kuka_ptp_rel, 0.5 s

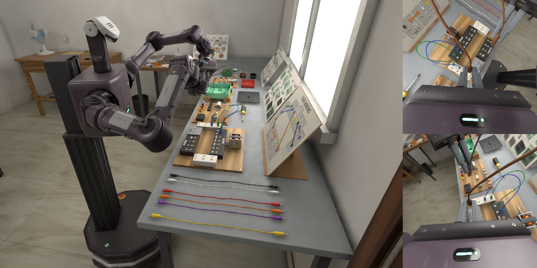R joints 88 42 -56 112 -70 14 106, 466 20 267, 17 75 -64, 91 -37 -19, 10. L joints 133 46 -113 92 -66 52 -106, 514 135 267, 0 -57 -82, -97 -19 13, 10. Torso joints 598. Base. Camera 415 -1039 657, 5 86 -50, 100 -7 -1

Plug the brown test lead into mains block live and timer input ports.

R: PTP_REL {A1 -5.92, A2 -2.61, A3 -5.75, A4 3.27, A5 4.16, A6 -11.88, A7 -4.00}
R: GRIP(0.0)
L: PTP_REL {A1 -9.36, A2 8.63, A3 1.91, A4 10.51, A5 10.44, A6 -11.32, A7 1.91}
L: GRIP(0.0)
